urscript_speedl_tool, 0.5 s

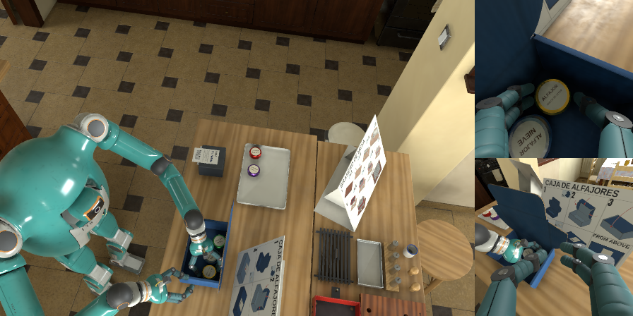R -102 1309 340, 76 57 31, 38 0 -93, 20, tips 0 -19 145, 12 18 146, -12 18 146. L -40 1546 454, 24 78 -57, -95 6 -32, 60, tips 0 39 146, 12 -38 146, -12 -39 147. Base. Camera 2356, 4 84 53, 100 -5 0

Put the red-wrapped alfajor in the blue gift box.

speedl(in_tool([0.000, 0.000, 0.000, 0.00, 0.00, 0.00]), a=5) # right
rq_move(215) # right
set_thumb([0.000, 0.000, 0.000]) # right
set_index([0.000, 0.000, 0.000]) # right
set_middle([0.000, 0.000, 0.000]) # right
speedl(in_tool([0.020, -0.026, -0.145, 0.26, -0.11, -0.37]), a=5) # left
rq_move(117) # left
set_thumb([0.000, 0.010, 0.000]) # left
set_index([0.000, -0.011, 0.000]) # left
set_middle([0.000, -0.010, 0.000]) # left
set_base([0.000, 0.000, 0.000])
